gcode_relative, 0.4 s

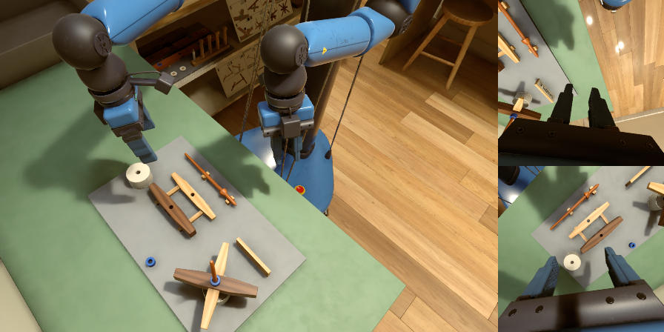R 596 -49 200, -9 17 -98, 67 74 7, 76. L 443 184 172, 12 24 -96, -72 69 9, 28. Base. Camera 816 327 724, -46 -29 -84, -57 82 4

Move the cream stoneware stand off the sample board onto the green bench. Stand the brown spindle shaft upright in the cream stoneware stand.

T1 G91 G1 X7.6 Y-25.9 Z-14.6 A2.2 B3.8 C-15.5 S76.0
T2 G91 G1 X38.4 Y-69.9 Z-7.5 A2.7 B-5.2 C15.8 S28.3
